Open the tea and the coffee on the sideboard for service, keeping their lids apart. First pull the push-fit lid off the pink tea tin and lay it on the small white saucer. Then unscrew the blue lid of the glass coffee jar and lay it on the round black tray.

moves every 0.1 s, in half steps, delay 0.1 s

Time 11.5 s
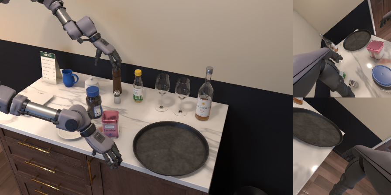C534 R466706447500600500593500464096t515488623i526605624m505606625r484606622l460602603e371619439 L454660561500600500407500536096t515512623i526395624m505394625r484394622l460398603e370584617

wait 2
R504498496500504496500
R510496488502508490500
R517494480504512485500
R525490474503516479500
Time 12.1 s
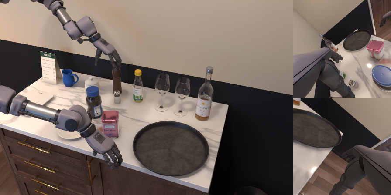C534 R467705446503600500592497462096t515488623i526605624m505606625r484606622l460602603e370620439 L454660561500600500407500536096t515512623i526395624m505394625r484394622l460398603e370584617

R531484469506518472500
R534480465510520466500
R534476461513520462500
R535470463517518458500
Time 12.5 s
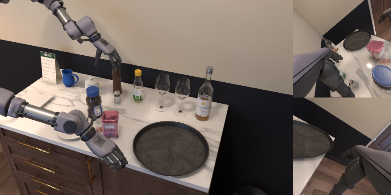C534 R473702440522597503585482450096t515488623i526605624m505606625r484606622l460602603e369621437 L454660561500600500407500536096t515512623i526395624m505394625r484394622l460398603e370584617

R532466466521516456500
R530460467523512453500
R527456473526506454500
R517458480530500458500
